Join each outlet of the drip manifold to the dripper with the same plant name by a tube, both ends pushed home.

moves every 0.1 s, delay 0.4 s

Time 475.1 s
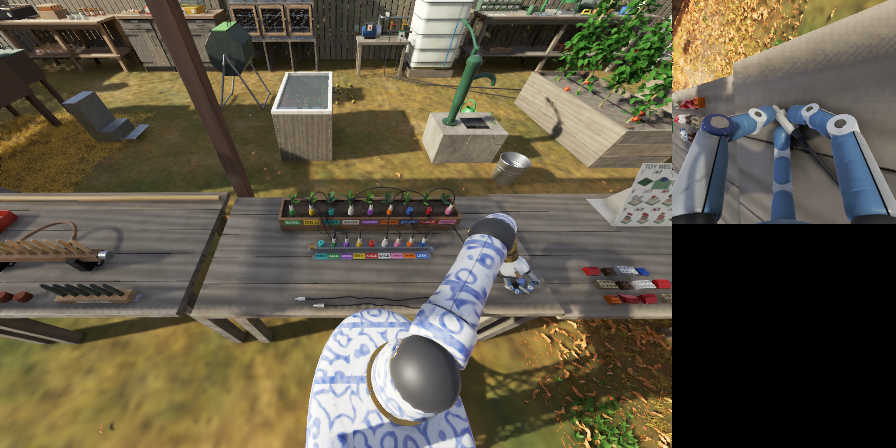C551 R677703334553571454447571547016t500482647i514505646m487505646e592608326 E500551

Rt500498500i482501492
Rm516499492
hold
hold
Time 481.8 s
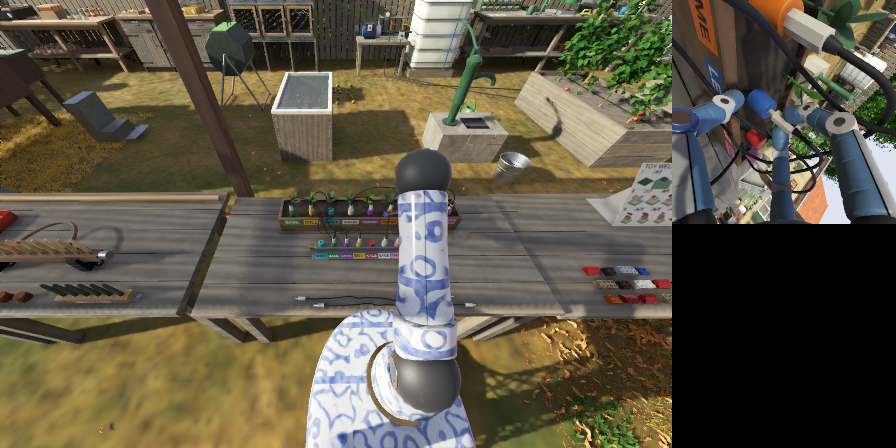C551 R580672411532560573526420554035t500447646i513500643m489501642e540565329 E500551

hold
R501505500
R501507500
R500508499
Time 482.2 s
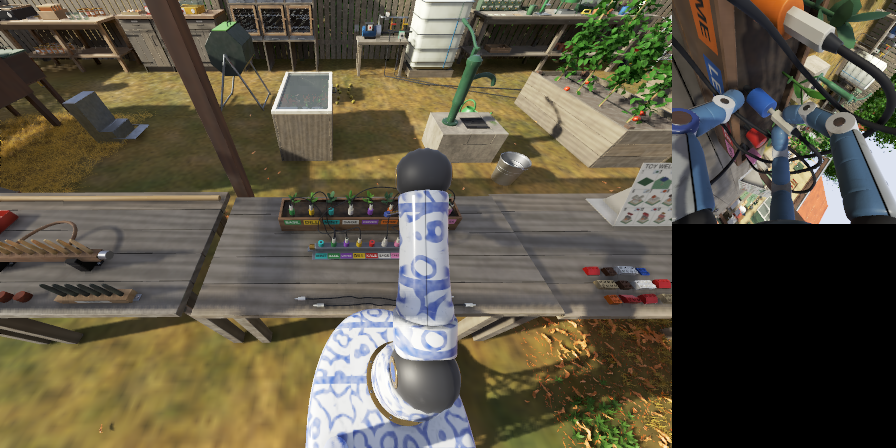C551 R581672411532560573526420554035t500447646i513500643m489501642e540565329 E500551

R500507499
Rt500497501
R501504500t500495501
R501504501t500493501
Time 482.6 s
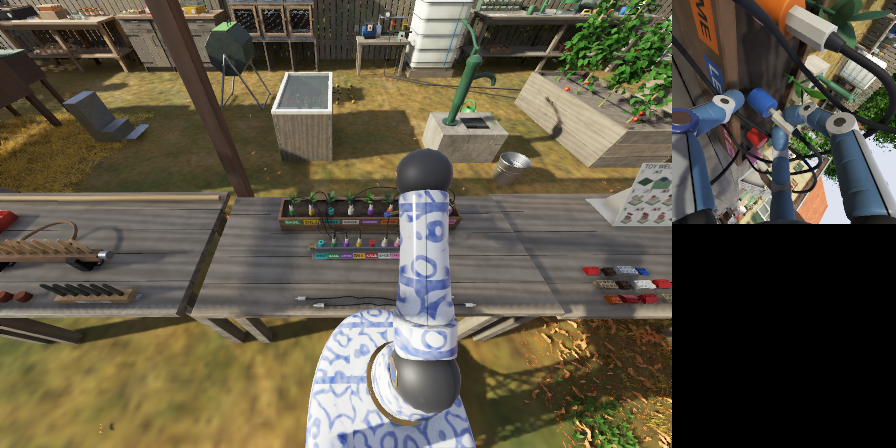C551 R581673411532560573526420554034t500448646i513501643m489501642e540565329 E500551

Rt500491500
Rt500490500
Rt500489499
Rt500502500i500507502m499506503
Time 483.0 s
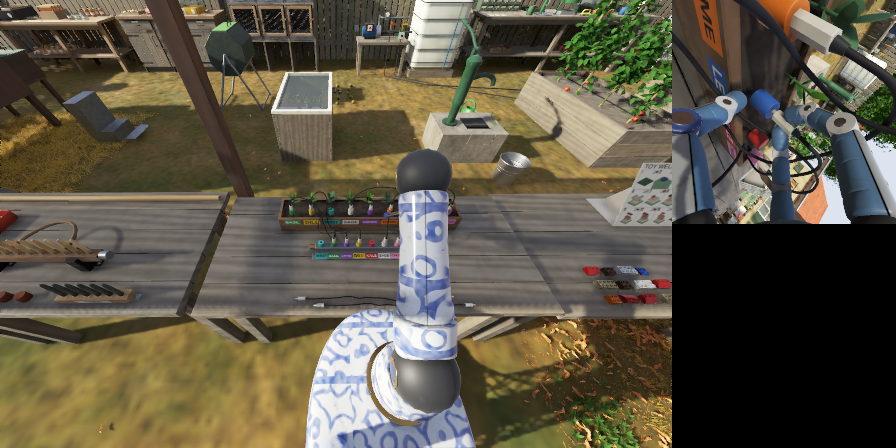C551 R581673411532560573526420554033t500450647i513501643m489501642e540565329 E500551

R501505500498501501500t500508500i503508504m494509505
R501504500496501502500t500511500
R501500501490503506500t500511500
R500497501483506511500t500512500i500501500
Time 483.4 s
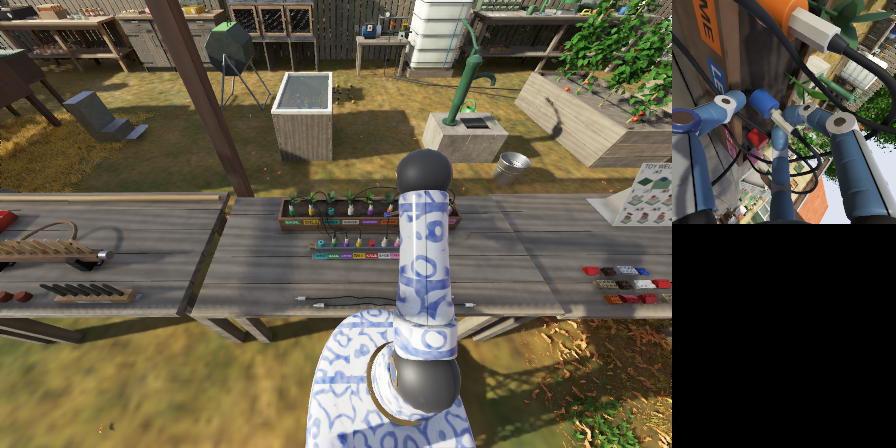C551 R581673411532560573526420554034t500449647i513501643m489501642e540565329 E500551

R499493501476509515500t500512500
R499489501471510518500t500510500i509506500m492505500
R500487503468511521500
R502487505468511521500i508505500m493504500
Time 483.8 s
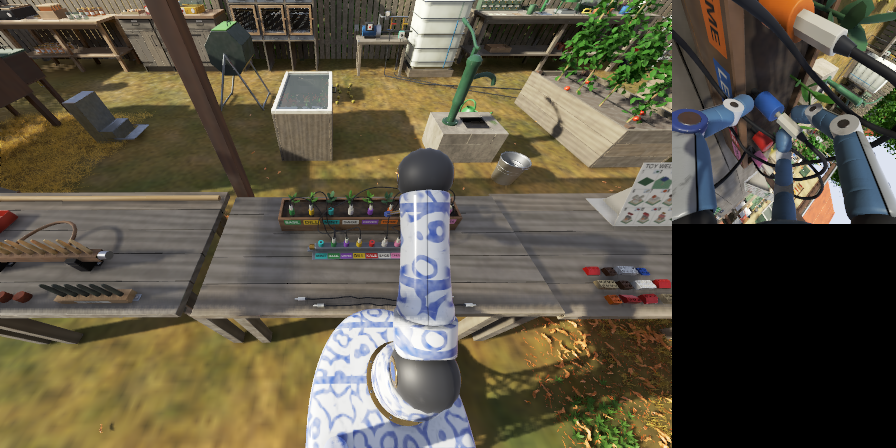C551 R581674411531564570529424558036t500457647i515508647m485509646e541564328 E500551

R502490506473509517500i504503500
R502493505479507513500i503502500
R501497502488504507500i501501500
hold
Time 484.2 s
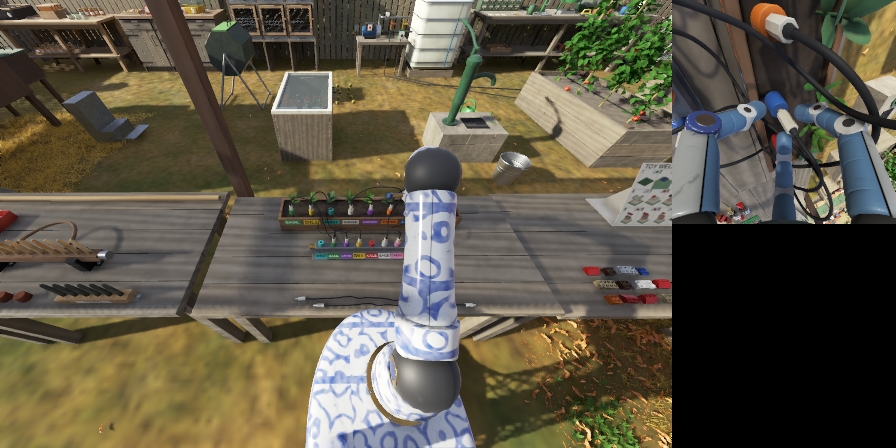C551 R580671411517593531555465576035t500472647i521512647m479512646e545566329 E500551

hold
R500500500
Rt500503500i497498500m502499500
R501500501t500505500i495497500m504498500
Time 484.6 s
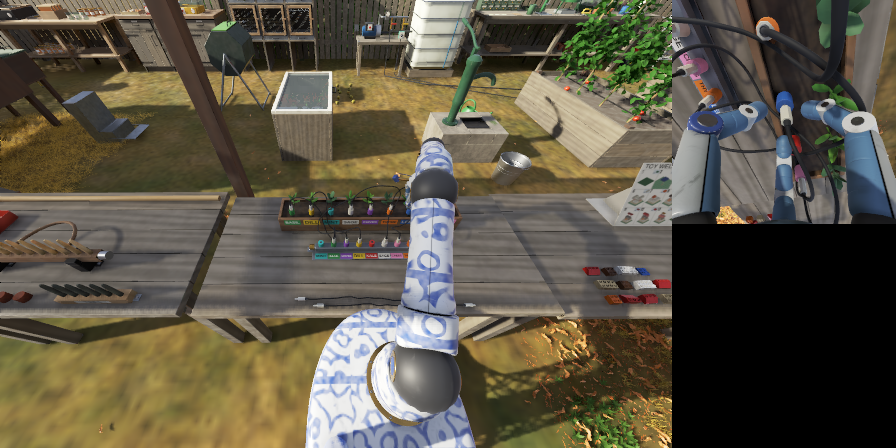C551 R580668411501600501566499575040t500472647i525514647m476514647e553583337 E500551

R502500502t500505500
R502500502t500505500i495497500m504497500
Rt500505500i495497500m504497500
R500500500t500505500i495497500m504497500
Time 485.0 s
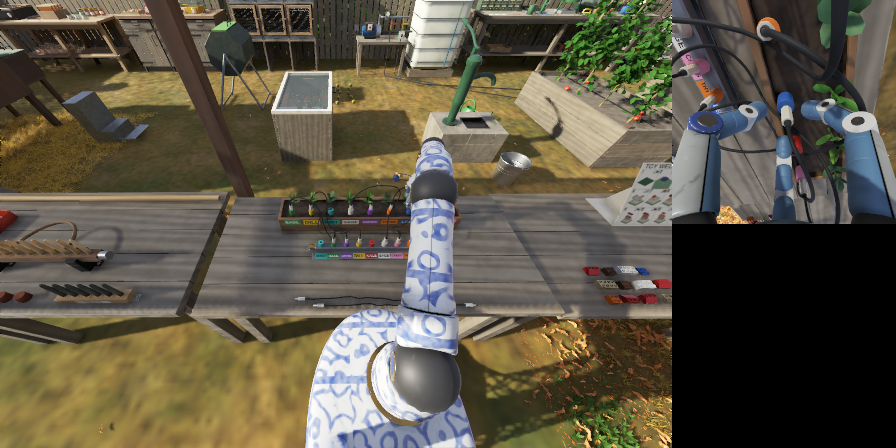C551 R580668411500600500567500575040t500472647i525514647m476514647e553584337 E500551

Rt500505500i495497500m504498500
Rt500505500i495497500m504498500
Rt500505500i495497500m504498500
R500500500t500505500i495497500m504498500
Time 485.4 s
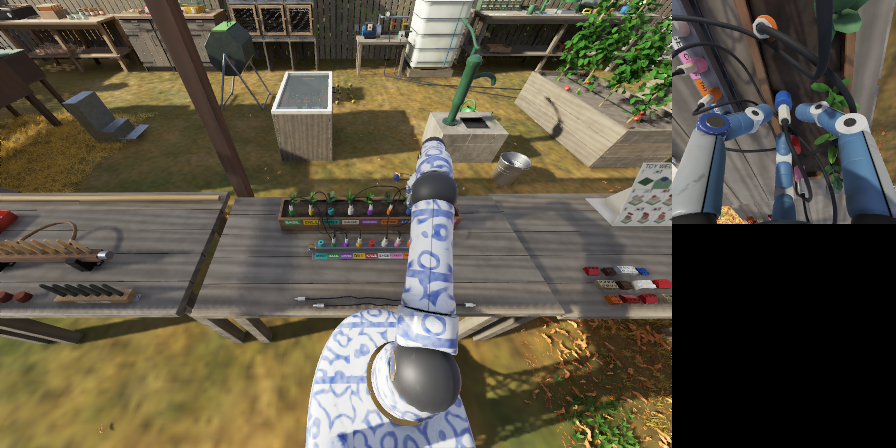C551 R581668412500600500567500575027t500479647i519511647m480511647e554585338 E500551

Rt500505500i495497500m505497500
Rt500505500i495497500m505497500
Rt500501500i498499499m501500500
R500501499t500507497i490495495m509495496
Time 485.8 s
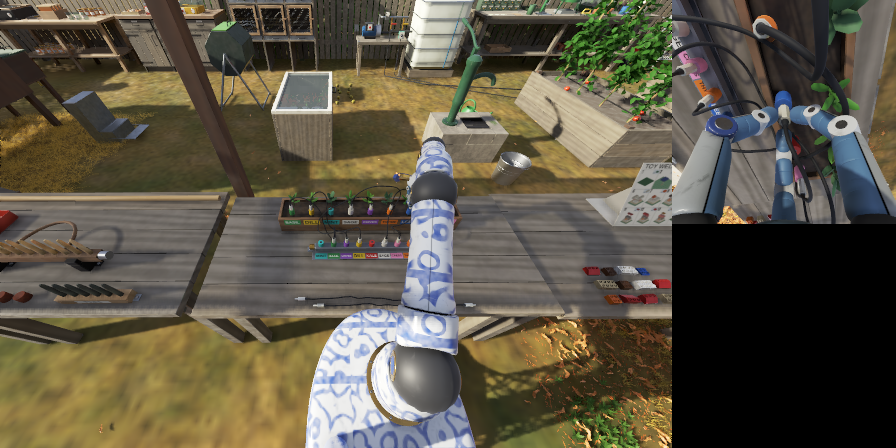C551 R581668412500600500567500575016t500485647i513507647m485509647e554585338 E500551

R500502499t500508496i489494494m509495495
R500502499
R500503499
R499505499i491495495
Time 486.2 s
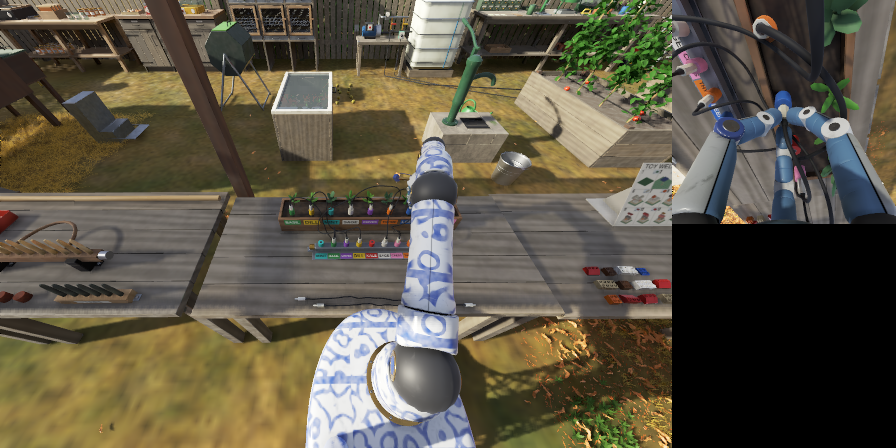C551 R581668412500600500567500575009t500489647i510506648m487507648e554585338 E500551

R499506499
R500508499
R500510500
R499511500
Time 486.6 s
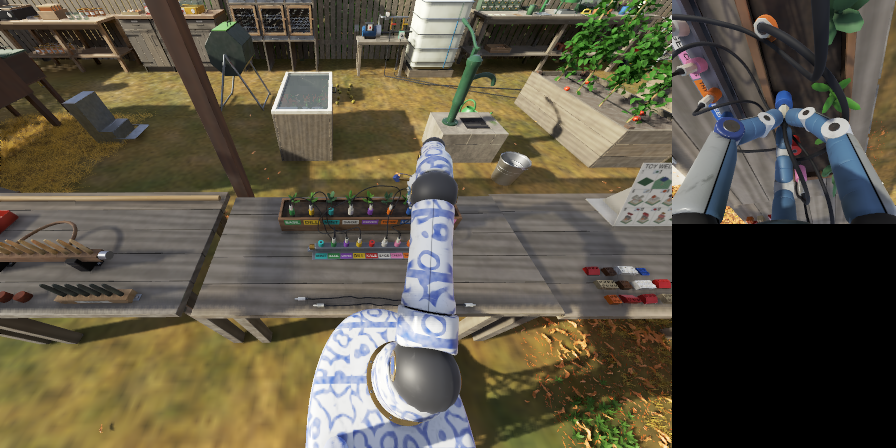C551 R581668412500600500567500575007t500490647i509505647m488507647e554584338 E500551

R499513500
R500514500t500507497i490494495m510494495
R500515500t500508497i489493495m512493495
Rt500508496i487493493m514493493
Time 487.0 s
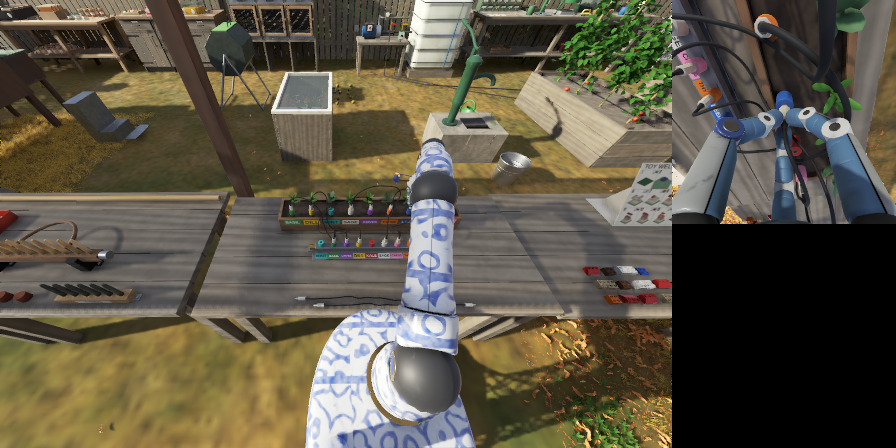C551 R581669412501600501567499575007t500490646i509505647m488507647e554584338 E500551

Rt500509496i486494493m515493493
Rt500510495i485494492m516492492
Ri484494491m517491491
Rt500511494i483493490m518491490
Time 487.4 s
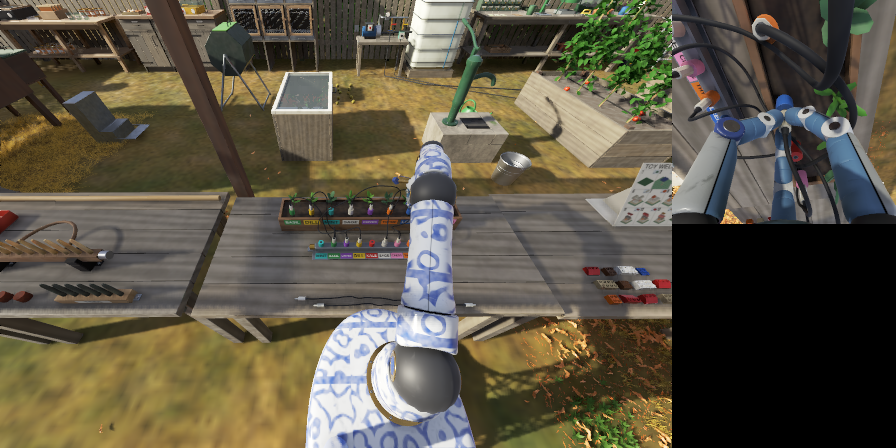C551 R581671412500600500567500575008t500491646i510503647m486507647e554585338 E500551

R500507499t500512493i482492489m519490489
R499509499t500513493i481492489m520489489
Rt500513493i480492488m521489488
Rt500514492i479491487m522488487
Ri478491486m523488486
Rt500515491i477490485m524487485
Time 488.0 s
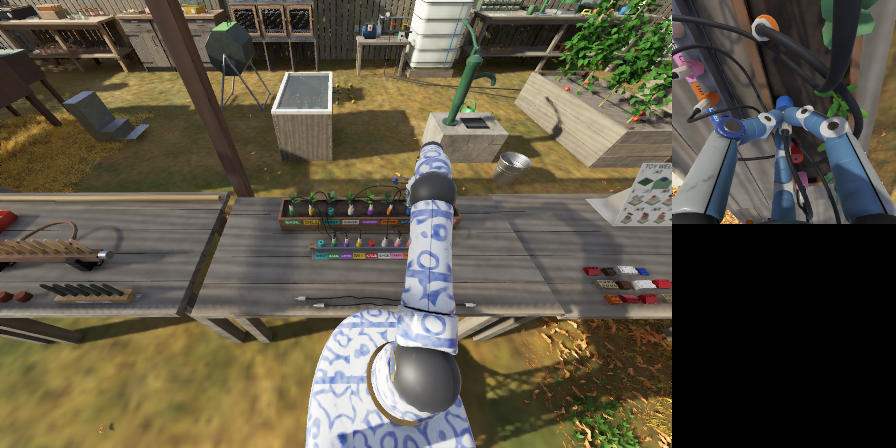C551 R581672412500600500567499575007t500492646i509502646m486507647e554585338 E500551

R500508499t500516491m525486484
R499510499i476489484m526486484
R498511499t500517490i475489483m527485483
R499509500i475491483m527486482
Rt500516490i474491482
Ri473490480m524491483
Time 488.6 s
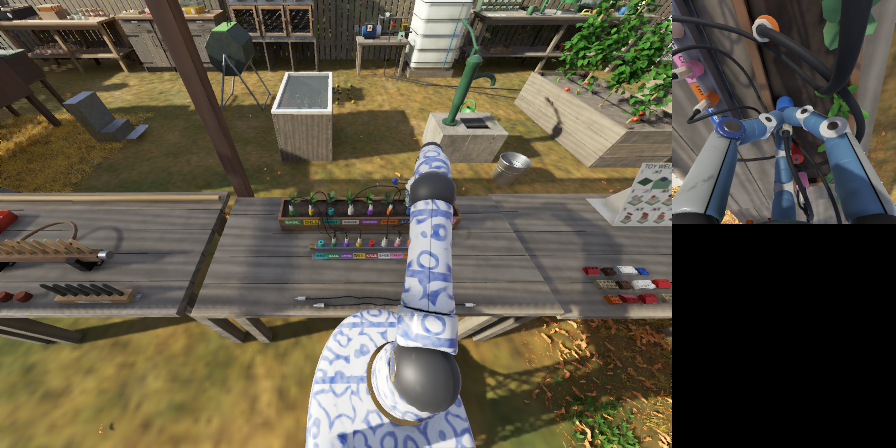C551 R580672412501600500567499575006t500492645i509502646m486507647e553585339 E500551

Rt500500502i495502501m503504502
Rt500492502i503506501m497505502
R501501502t500487502i508508501m492508502
R501500501
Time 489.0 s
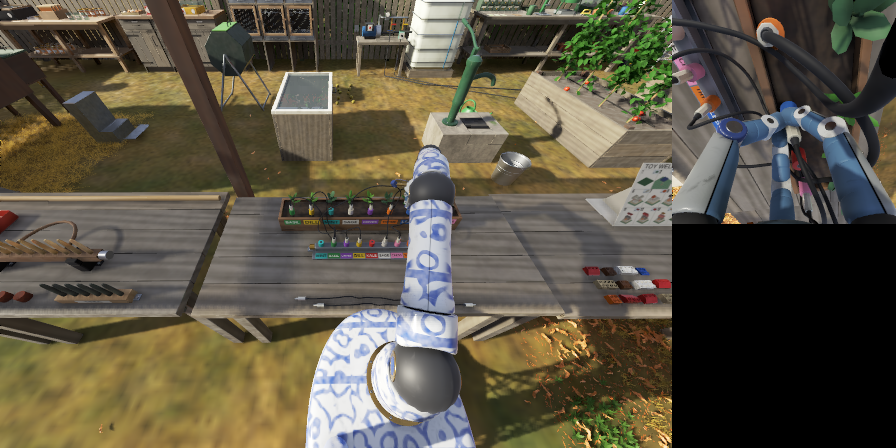C551 R580674411500600500567500575000t500495644i508500646m491500644e553585339 E500551

R501498501t500493500i506508500m494509501
R501496500m497508501
R502486501i501502500m500503500
R503477502i500501500m501500500
R502482501
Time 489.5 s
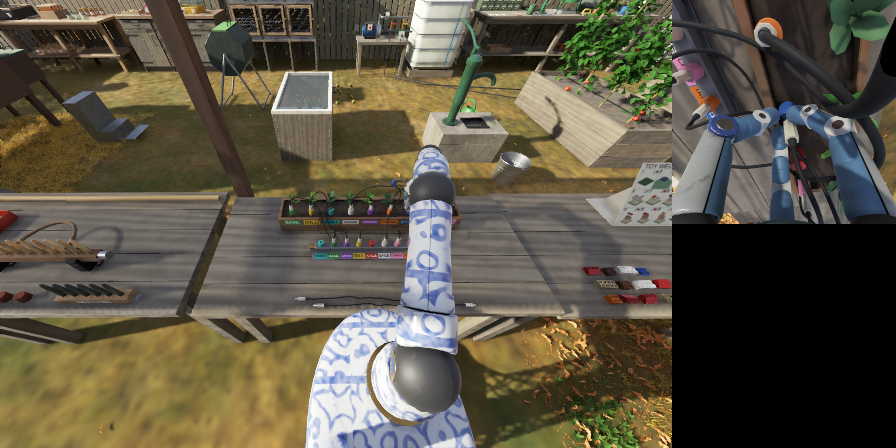C551 R580674411500600500567500575016t500484647i514506647m485505646e553586338 E500551

R501493500
hold
hold
R501501501t500502500i498498500m503499500
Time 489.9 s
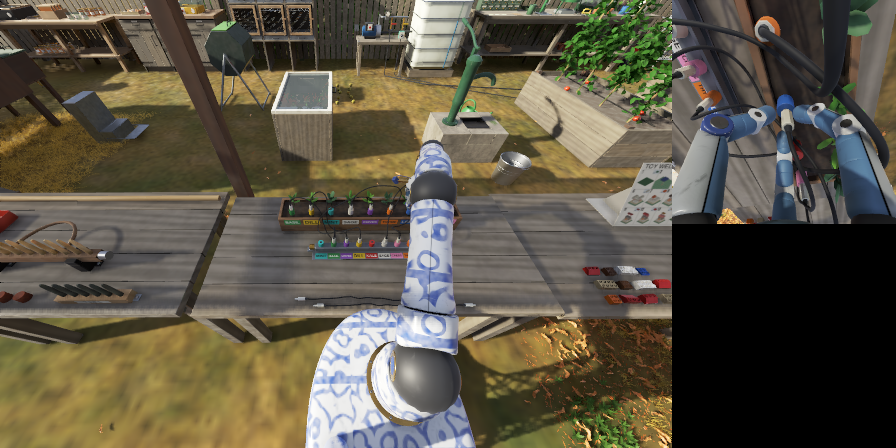C551 R580670411500600500567500575023t500482646i517510647m483511647e553584338 E500551

R501503502t500504500i496497500m504497500
R501503502t500504500i496497500m505497500
R500502501t500504500i495497500m505497500
Rt500504500i495497500m505497500
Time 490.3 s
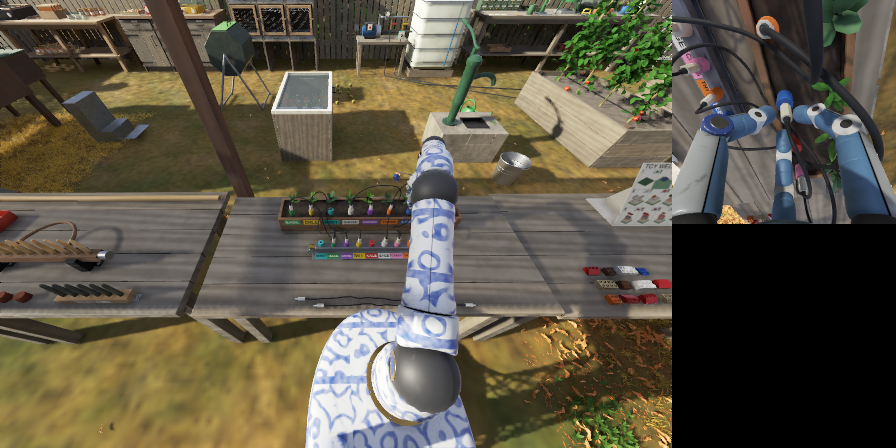C551 R581667411500600500567500575022t500482646i516510647m483510647e554583337 E500551

Rt500504500i495497500m503499500
Rt500505500i499500499m500500499
R500501499t500506497i491495495m509495495
R500502499t500506497m510494495
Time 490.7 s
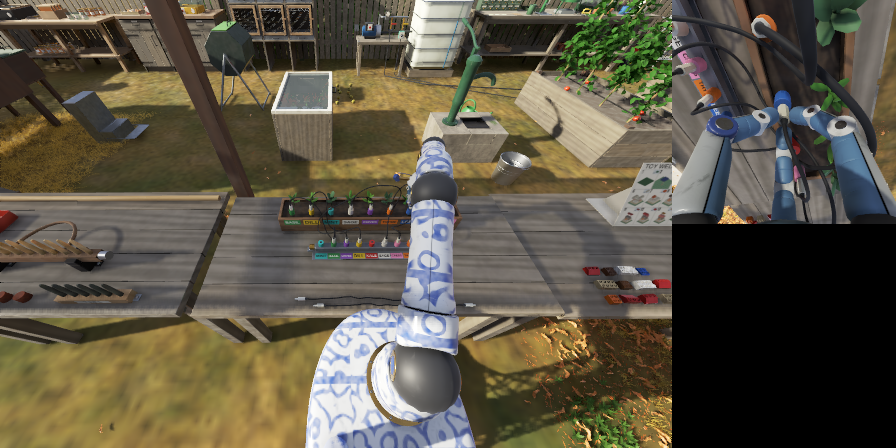C551 R581668412500600500567500575013t500486646i513507647m488507647e554585338 E500551

R500503499
R499504499
R499506499
R500508499
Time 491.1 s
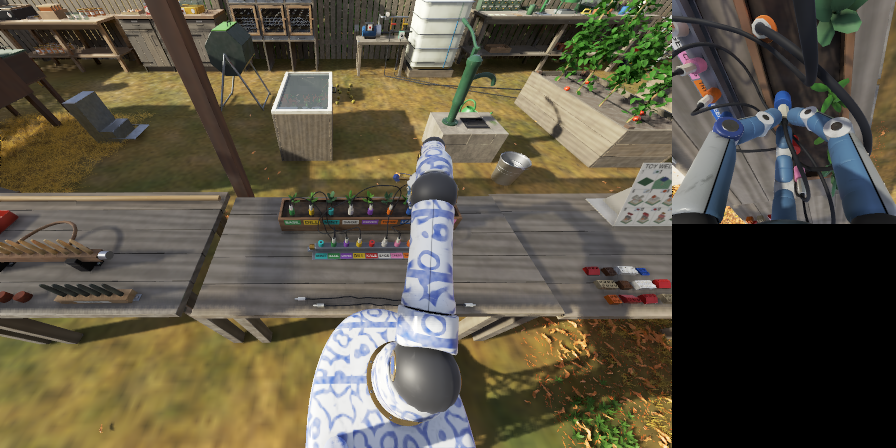C551 R581668412500600500567500575008t500489647i510506647m489507647e554585338 E500551

R500510499
R499511500
R499512500
R499514500
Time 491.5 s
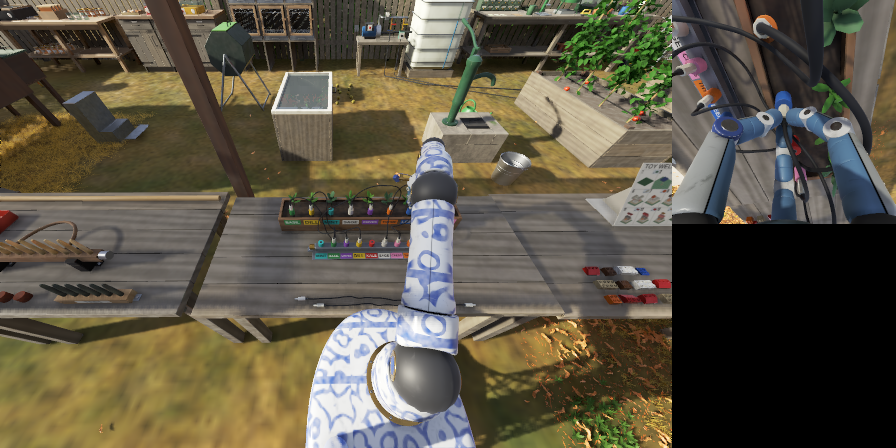C551 R581668412501600500567499575007t500489646i510505647m490506647e554584338 E500551

R500515499
hold
R500514500
hold
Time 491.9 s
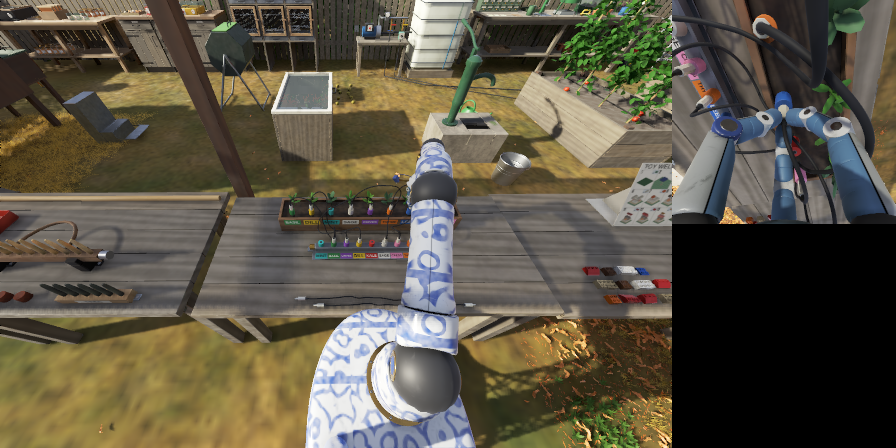C551 R581669412501600501567499575007t500489646i510505646m490505647e554585339 E500551

hold
R499508500t500505498i493496497m508496497
R499506499t500501499i497499498m503499498
R500504499t500496500i503502500m498502500
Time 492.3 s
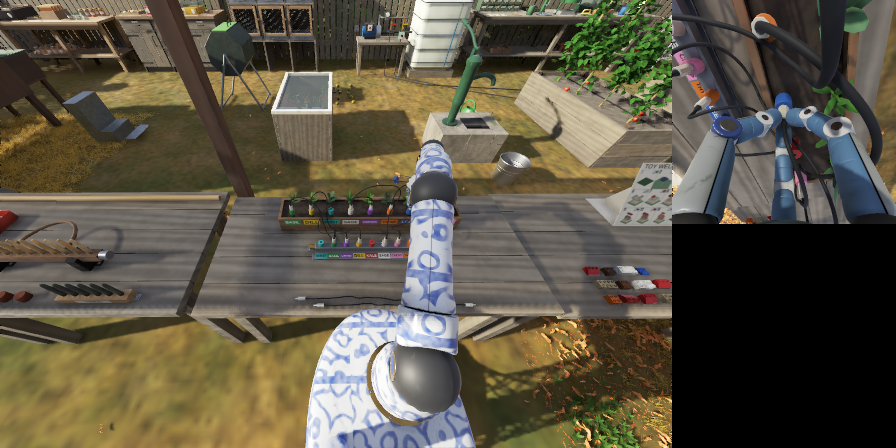C551 R581670412501600501567499575007t500489646i510505646m490506646e554585339 E500551

R500501500t500495500i504503500m496502500
R500493500t500495501i504503501m496502501
R500482500i504502501
R500471499i501501500m499501500
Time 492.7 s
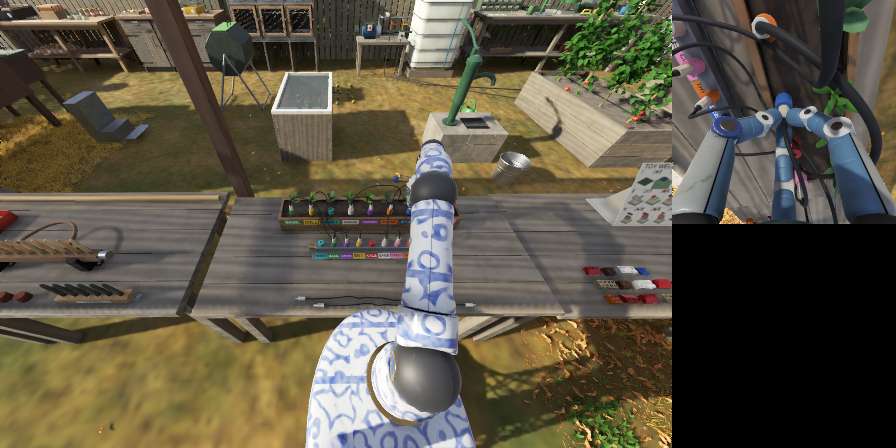C551 R581670412501600500567499575008t500489646i510506646m489506646e554585338 E500551

R497468496499501501500
R482477484497505504500
R466490469495509508500
R458500461495511510500
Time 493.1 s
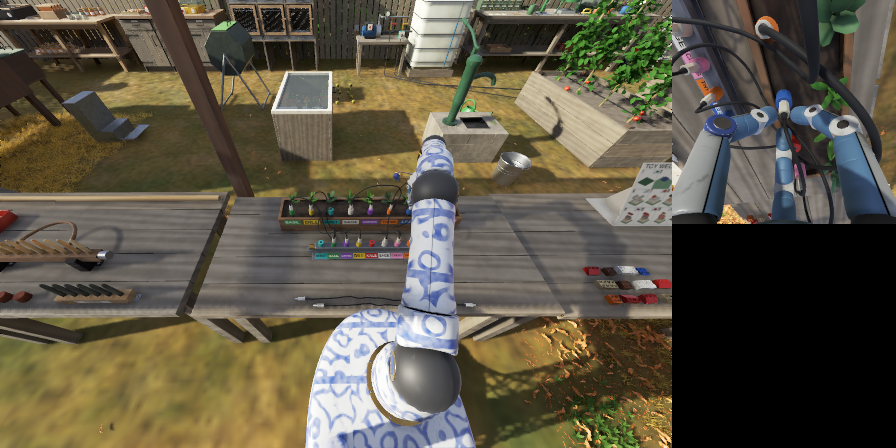C551 R581665412500600500567500575017t500483647i515508647m486508647e554584337 E500551

R456507459494512510500
R455510458493512510500
R454510458493512510500
R455506457494512510500
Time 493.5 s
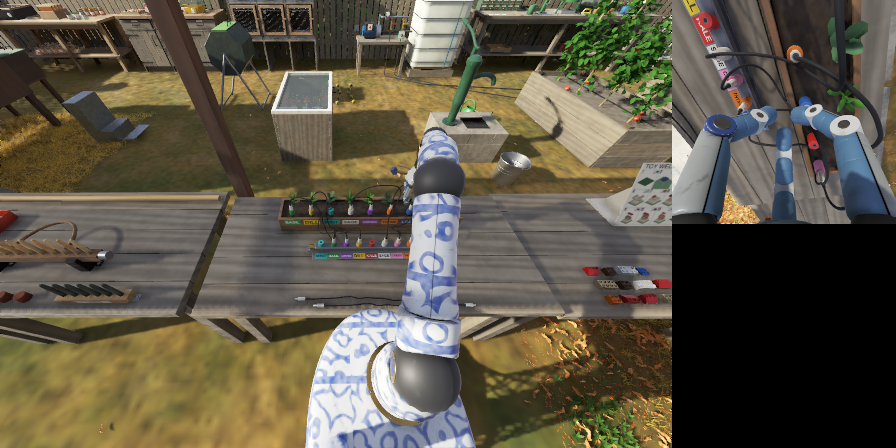C551 R571657403493600496573508568018t500483647i514509646m486508647e551573333 E500551

R455504457494512510500
R455502457494512510500
R454501457494512511500
R454501457495511511500
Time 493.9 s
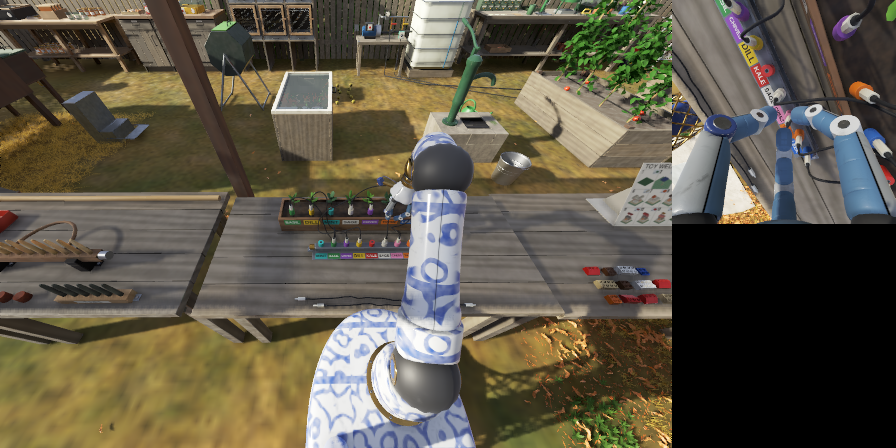C551 R551661385478597490581524553018t500483647i514509646m486508647e545560324 E500551

R455502457495511511500
R455503457496512512500
R455506458496512512500
R456512458496511511500
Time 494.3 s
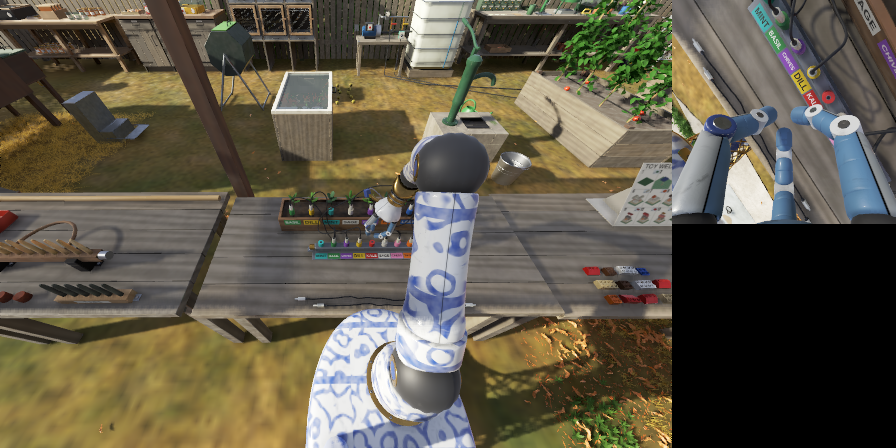C551 R531661366462592489585539536018t500483647i514509646m486508647e541550315 E500551

R457519459496510511500
R458523460497509511500
R458525460497509510500e500511517
R459528462497509509500e499519527
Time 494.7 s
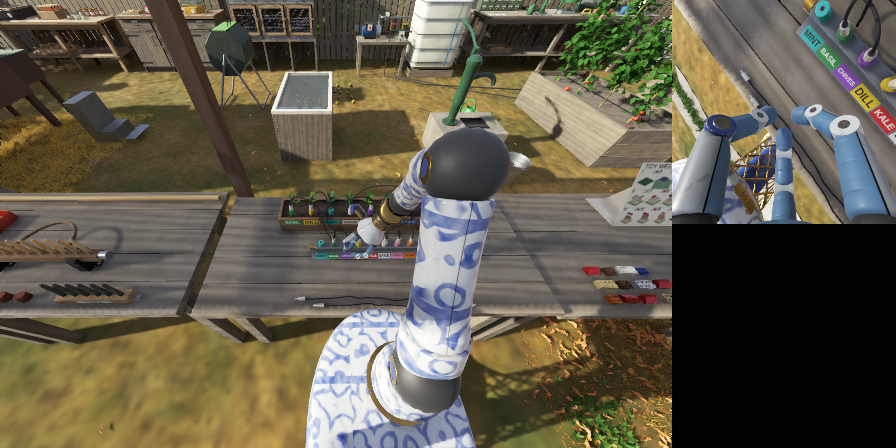C551 R514662351448585492582552521018t500483647i514509646m486509647e540544307 E500551

R462531467497508508500e498529536
R475531480e496532534
R486528492
R494517498
